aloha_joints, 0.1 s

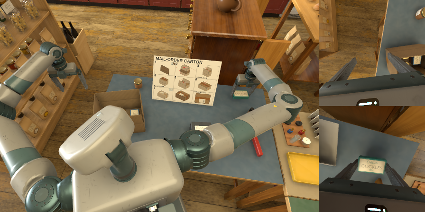R joints 72 88 -85 72 93 -77 6, 432 -791 69, 0 -1 -100, -37 -93 1, 99. L joints 92 33 -80 84 91 -101 -141, 685 203 238, 0 0 -100, -20 -98 0, 122. Torso joints 750. Base. Camera -113 -59 1029, 54 -17 -82, -32 -95 -2
[1.608, 0.568, -1.403, 1.458, 1.580, -1.757, -2.453, 0.96, 1.252, 1.530, -1.479, 1.265, 1.617, -1.339, 0.105, 0.78, 0.750, 0.000, 0.000, 0.000]

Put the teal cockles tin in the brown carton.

[1.607, 0.567, -1.404, 1.456, 1.579, -1.757, -2.454, 0.96, 1.266, 1.592, -1.437, 1.534, 1.581, -1.395, 0.142, 0.67, 0.750, 0.000, 0.000, 0.000]
